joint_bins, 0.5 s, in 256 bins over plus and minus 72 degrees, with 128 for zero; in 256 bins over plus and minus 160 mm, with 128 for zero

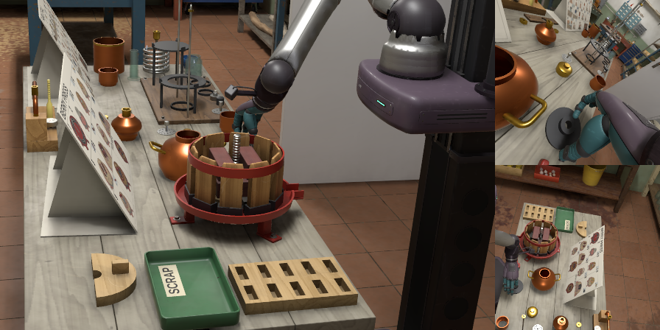R joints 84 78 46 121 41 -70 -43, 329 -295 50, 0 -1 -100, 18 -98 1, 81, tips 17 -7 124, 23 61 118, 4 119 124, -13 114 119, -29 106 101. Torso joints 772. Base. Camera 832 1543 799, -25 -89 -39, -97 24 6

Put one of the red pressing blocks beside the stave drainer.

120 121 140 136 145 117 131 182 128 128 128 126 111 115 128 128 128 128 128 128 128 128 128 128 128 128 128
